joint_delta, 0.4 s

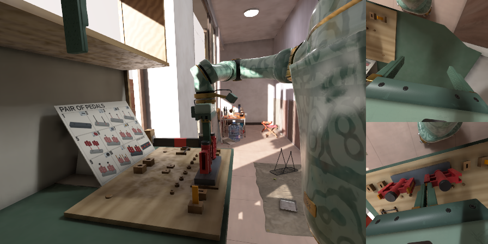R joints 111 58 -104 133 122 -100 108, 376 -224 931, -2 0 -100, 5 100 0, 4. L joints 136 51 -99 101 163 -130 99, 460 268 1141, 0 0 -100, 0 100 0, 110. Torso joints 270. Base. Camera 299 397 1078, 24 -96 -13, -97 -24 -5

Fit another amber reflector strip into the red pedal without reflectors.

R495501499502491504500515 L500500500500500500500500 B500500500
